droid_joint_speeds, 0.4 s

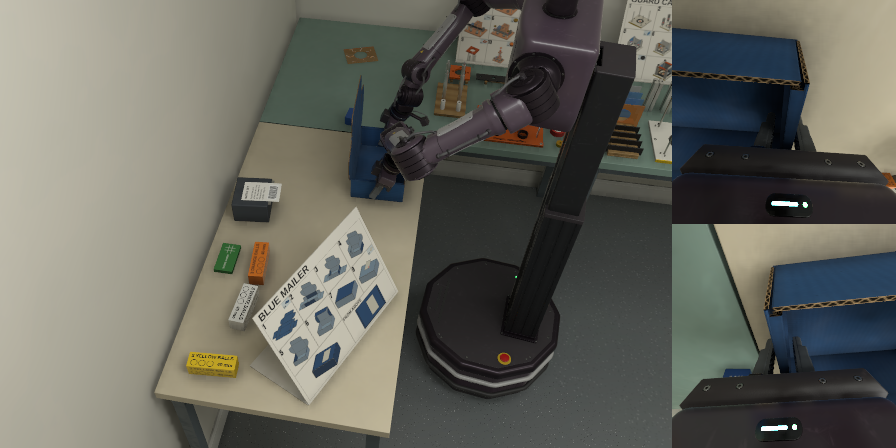R joints 58 38 -106 84 -29 -32 114, 494 -162 853, 37 5 -93, -14 99 0, 24. L joints 56 23 -106 82 -42 -46 145, 458 80 852, 37 6 -93, -15 99 0, 24. Torso joints 925. Base. Camera 140 1502 2382, 19 -62 -76, -95 -30 0

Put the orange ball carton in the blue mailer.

[0.10, 0.19, 0.13, 0.35, -0.26, -0.11, 0.12, 0.42, 0.04, 0.13, 0.20, 0.31, -0.34, -0.12, 0.17, 0.78, 0.000, 0.000, 0.000, 0.000]
